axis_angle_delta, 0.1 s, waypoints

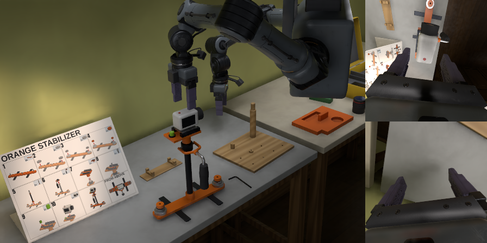R 395 -309 104, 0 0 -100, 0 100 0, 94. L 410 254 396, 0 0 -100, -75 66 0, 68. Base. Camera 38 1618 1049, 24 -86 -46, -97 -24 -6

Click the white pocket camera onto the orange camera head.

right position: 0.0 0.0 0.1
left position: 0.0 0.0 6.0; rotation: 0.75 0.64 0.19 0.2
base: 0.0 0.0 0.0
